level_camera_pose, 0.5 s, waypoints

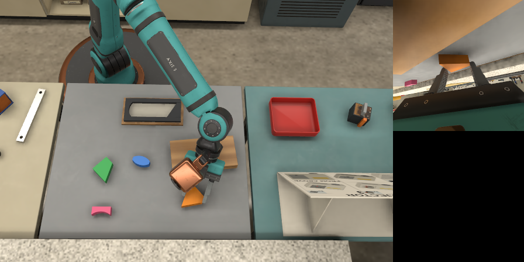R 31 1021 291, -23 70 -68, 95 0 -32, 52. Camera 1050, 3 90 44, 100 -3 0
R508755323477570432595500468052

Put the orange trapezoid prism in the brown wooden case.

R506746326473570433592499462042
